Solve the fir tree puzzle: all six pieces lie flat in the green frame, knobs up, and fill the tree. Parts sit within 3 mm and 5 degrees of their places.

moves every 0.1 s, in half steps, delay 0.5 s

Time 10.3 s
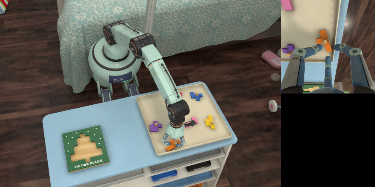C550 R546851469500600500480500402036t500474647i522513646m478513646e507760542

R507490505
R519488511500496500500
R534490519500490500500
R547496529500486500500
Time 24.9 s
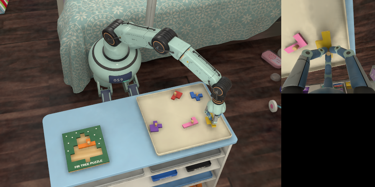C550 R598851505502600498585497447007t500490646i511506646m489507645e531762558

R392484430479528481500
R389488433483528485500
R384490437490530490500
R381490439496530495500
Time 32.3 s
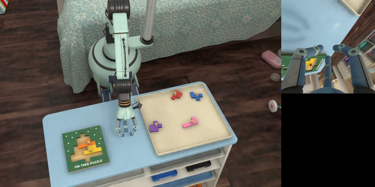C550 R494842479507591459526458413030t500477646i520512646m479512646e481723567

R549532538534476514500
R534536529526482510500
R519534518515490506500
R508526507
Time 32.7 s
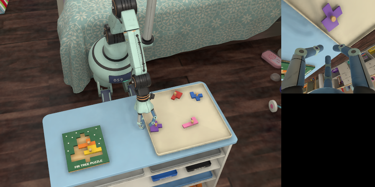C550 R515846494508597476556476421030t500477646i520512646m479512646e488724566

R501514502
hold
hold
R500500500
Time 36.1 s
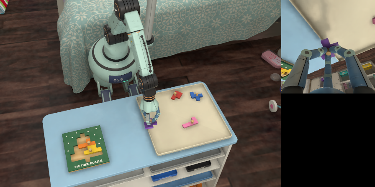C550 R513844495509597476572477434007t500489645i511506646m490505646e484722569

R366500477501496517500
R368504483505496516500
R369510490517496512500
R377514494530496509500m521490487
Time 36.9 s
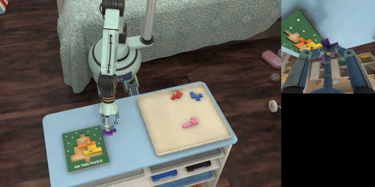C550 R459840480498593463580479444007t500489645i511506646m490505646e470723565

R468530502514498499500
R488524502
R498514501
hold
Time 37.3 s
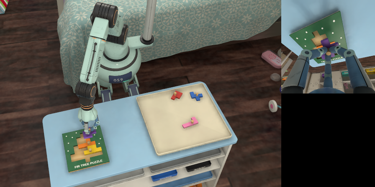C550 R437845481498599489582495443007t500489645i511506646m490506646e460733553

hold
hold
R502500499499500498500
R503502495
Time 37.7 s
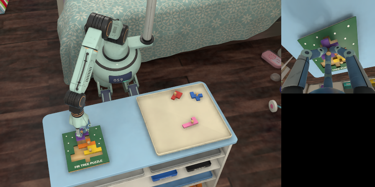C550 R431851481499600498583500444007t500489645i511506646m490506646e457737549

R502504493499500498500
R502508496
R500512500499500498500
R501512502
R500512500
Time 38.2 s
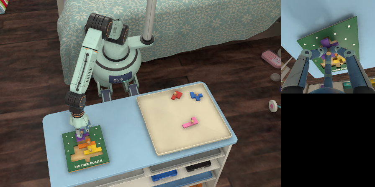C550 R431851481500600498583499444007t500489645i511506646m490506646e457737549

R500512500
R500510500
R500510500
R500512500
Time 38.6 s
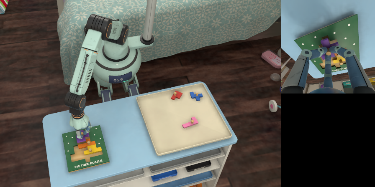C550 R432853480501600497583498444007t500489645i511506646m490506646e457738548

R500512500
R500510500
R500508500
R500508500
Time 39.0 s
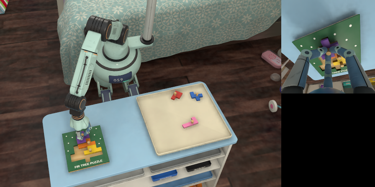C550 R432855480501600497583498444007t500489645i511506646m490506646e456740547

R500506500
hold
R500502500
hold
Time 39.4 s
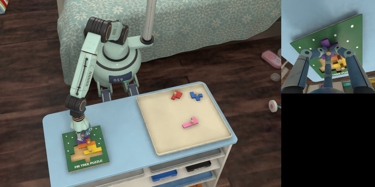C550 R432858480501600497583498444007t500489645i511506646m490506646e456741546

hold
Rt500510495i486492492m515493491
Rt500503499i496498498m505498498
Rt500499500i501501500m499501500
Rt500497500i503502500m497502500
Rt500495500i504502500m496502500
Rt500496500
hold
Rt500497500m498501500
hold
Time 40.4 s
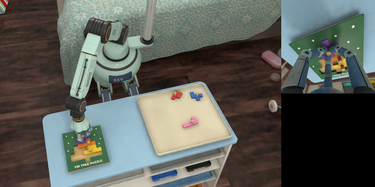C550 R432858480501600497583498444010t500488646i512507646m489506646e456741546

Ri502502500
Ri503502501
Rt500499501
hold
R500500500t500495502i504502502m498501501
R500494500m497502501
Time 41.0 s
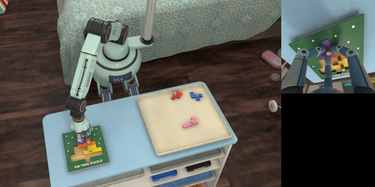C550 R432859480501600497583498444019t500483645i516509645m485508646e456741546

R500488500t500495501i504502501m496503500
R500474500t500497500m496503500
R506462498m497502500
R525456493493494503500
R547456485482484507500
R573464482472476507500
R596474479466470509500
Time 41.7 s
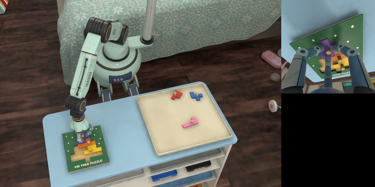C550 R432857480501600497583498444027t500478647i519511647m482510646e456740547

R612480479465468510500
R621484482468464508500
R627488485475462504500
R631492490483462504500
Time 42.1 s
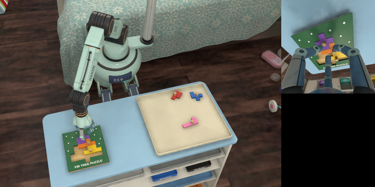C550 R439847478498599487587495451030t500477646i520512647m480512647e463732554

R633494496491462505500
R635496502495462504500
R632498507498462504500
R632498514500460503500
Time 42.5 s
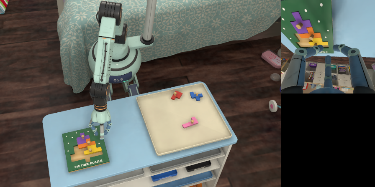C550 R464843473498593463597493476030t500477646i520512647m480512647e473726561

R631502522500462503500
R631504528498462504500
R629506535499462506500
R625506540502462506500
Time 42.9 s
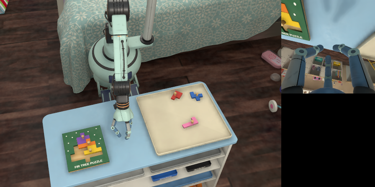C550 R493842473506590458600496505030t500477646i520512647m480512647e481725563

R625508546508462507500
R620510550516464510500
R615514553523464515500
R608516554526466520500
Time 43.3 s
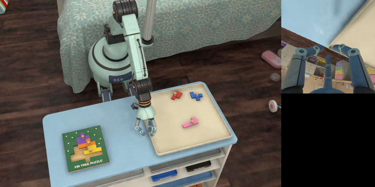C550 R521842478514591460594500534030t500477646i520512647m480512647e490727563

R598520554529468523500
R588522552528470521500
R572526545524476517500
R552530535517482512500
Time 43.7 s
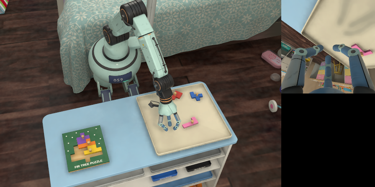C550 R548844489517595472581503558030t500477646i520512647m480512647e500731562

R530530522509490508500
R512524508501496502500
R503514503
hold
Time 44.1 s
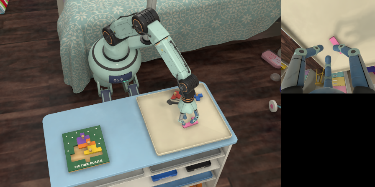C550 R568849502505600494565501576030t500477646i520512647m480512647e514743559

hold
R500502500t500501500i499499500m501499500
R498512501t500504500i496498500m504497500
R498522501
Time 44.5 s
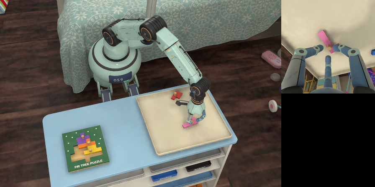C550 R574855506500600500560500580030t500477646i520512647m480512647e519747558

R498522501501498502500t500504500i496498500m504498500
R498514501t500504500i496497500m505498500
R500506500500500500500t500504500i496497500m505498500
Rt500504500i495497500m505497500
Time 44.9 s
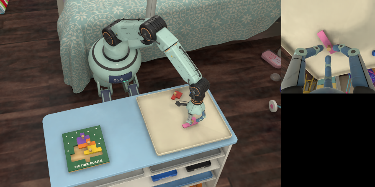C550 R574856507500600500560500580028t500478646i519511647m481511647e519748558

Rt500504500i495498500m505497500
Rt500504501i495497500m502498500
Rt500501500i498499499
Rt500506496i491495494m509494494
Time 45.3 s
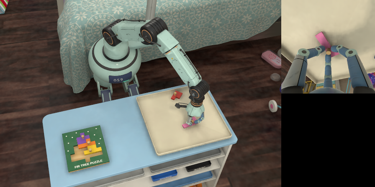C550 R574859507500600500559500581017t500483646i514508647m486508647e520749557

Rt500512493i483490489m518490489
Rt500514492i482490488m520489487
hold
Ri482490488
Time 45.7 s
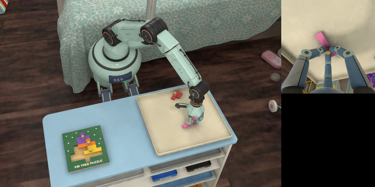C550 R574859507500600500559500581011t500486647i511506648m488507648e520749557

R500498500t500514492
R500494500i481489487m520489487
R500486500t500515492
R500474500i480489487m520489486
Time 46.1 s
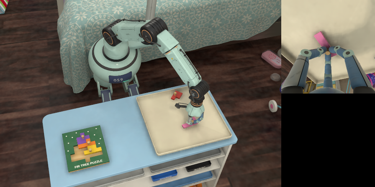C550 R574859507500600500559500581008t500487646i510505646m490506646e520749557

R496462498499502498500m521488486
R484456487494514492500
R469456471487530487500
R451462455481544479500
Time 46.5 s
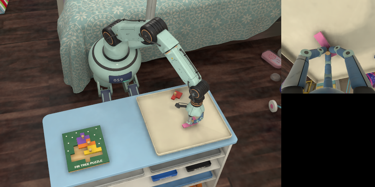C550 R574858507500600500559500581007t500487646i510505646m490506646e519749557

R438470445476556470500
R427478441476562468500
R421482440480566469500
R415484440486568470500
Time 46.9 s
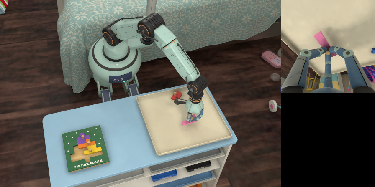C550 R570849503505600495568500574007t500487646i510505646m490506646e514742560

R411486441491568473500
R405490440498570476500
R404492441505570478500
R402494446508570478500
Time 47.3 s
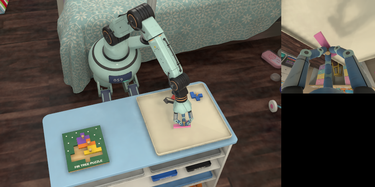C550 R555844490519594473593491536007t500487646i510505646m490506646e501732562

R400494450508568478500
R395496453506568479500
R394498457506570479500
R395500462506568479500
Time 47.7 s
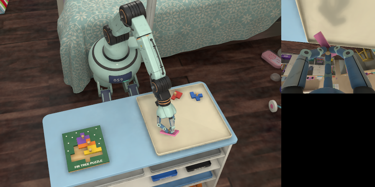C550 R535841476519590461595473485007t500487646i510505646m490506646e493729561

R393500466505568478500
R391502470506568479500
R389502474509568480500
R387504478515570480500
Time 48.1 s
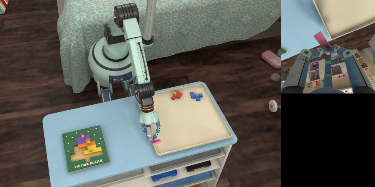C550 R513840466513590458569461439007t500487646i510505646m490506646e486730558

R390506481520570484500
R391510486527568486500
R393512489531566488500
R397516491534564491500
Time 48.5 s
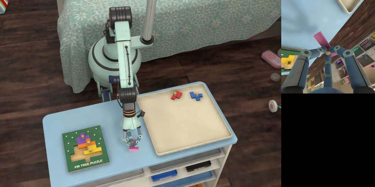C550 R489840459506591459522459412007t500487646i510505646m490506646e479731555

R408520495533560494500
R419524499529552495500
R439528501520540496500
R463528502512524498500
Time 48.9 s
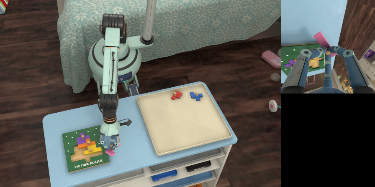C550 R464842456500597476470477407007t500487646i510505646m490506646e471739547

R484524500503510500500
R496514501
hold
hold
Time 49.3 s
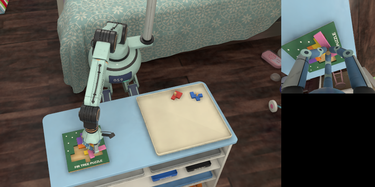C550 R447848456499600498436498424007t500487646i510505646m490506646e462753537

R502502499501500502500
R502506499503502500500
R499510498504504502500
R499510498
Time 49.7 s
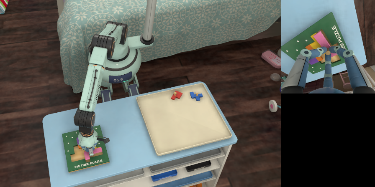C550 R445851456499600500432499427007t500487646i510505646m490506646e461755536

R500510500
R500510500
R500512500
R500512500
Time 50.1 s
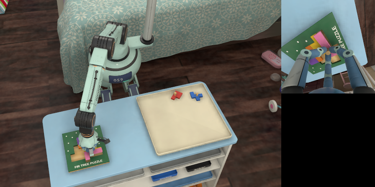C550 R445852456498600502431500428007t500487646i510505646m490506646e461757535

R500512500
R500512500
R502510499
R502508499
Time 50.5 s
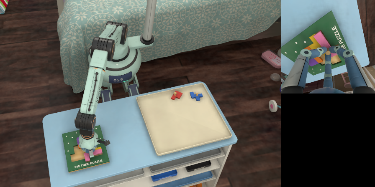C550 R445855456498600502431500428007t500487646i510505646m490506646e461758534

R500506500500502500500
R500506500
R500506500
hold
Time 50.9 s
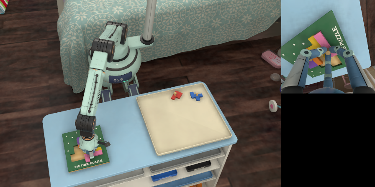C550 R445857456498600502431500428007t500487646i510505646m490506646e461760533

hold
Rt500513493i484491490m516490489
Rt500505498i494496497m506496497
Rt500499500i501500500m499500500
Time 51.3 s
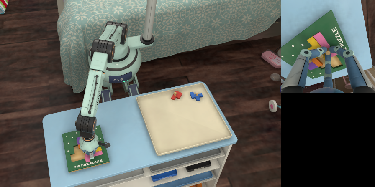C550 R445858456498600502430500428007t500487646i510505646m490506646e461760533

Rt500497500i502502500m498501500
Rt500495500i504502500m496502500
Ri503502500
Rt500498500i504502500m497502500
Ri503502500m497502500
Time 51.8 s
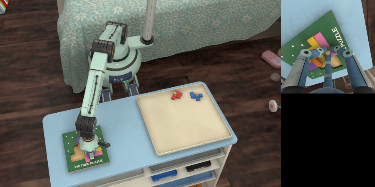C550 R445858456498600502430500428009t500487646i511505646m489506646e461760533

Rt500499500
hold
hold
hold
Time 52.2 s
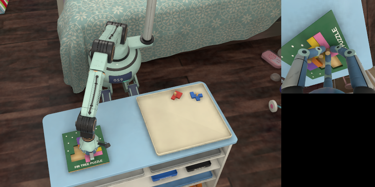C550 R445858455498600502430500428017t500482646i514508646m486508647e461760533

R500494500t500496500i504503500m496502500
R500484500
R501470502m497502500
R506458501499498498500
R532456502490492500500
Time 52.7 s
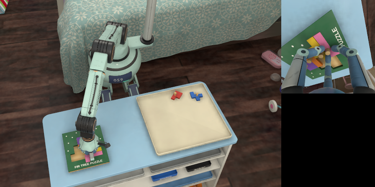C550 R445858455498600502430500428022t500481646i517509646m483509647e461760533

R566460506478486502500
R598466510468480502500
R616474517464474500500
R627482523463472499500
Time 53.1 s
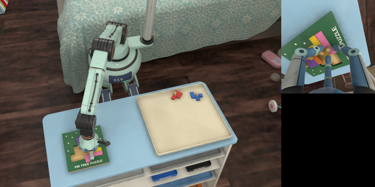C550 R446852456498600501431500428030t500477646i520512646m480511647e461757535

R631486528468472498500
R633488534473470499500
R635490540479468499500
R633492547487468497500
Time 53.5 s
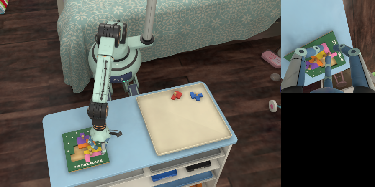C550 R465845457498598480442483420031t500477646i521512646m480512647e471740546

R632494552493468498500
R627496559497468500500
R628498566501468502500
R620500572501468502500
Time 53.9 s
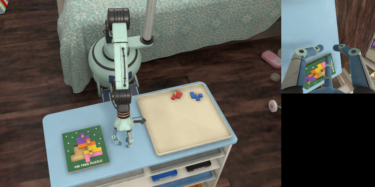C550 R494842464506591460460465415031t500477646i521512646m480512647e481730557

R618500579501466502500
R614502588501466502500
R610504591501468502500
R605504598501466502500
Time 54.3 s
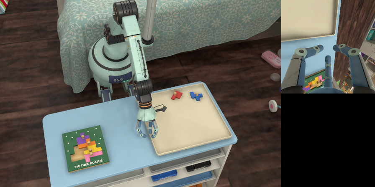C550 R522841477515590459482462409031t500477646i521512646m480512647e488726563

R599506603503466503500
R592508608508466507500
R586512610513466513500
R578514609518466519500
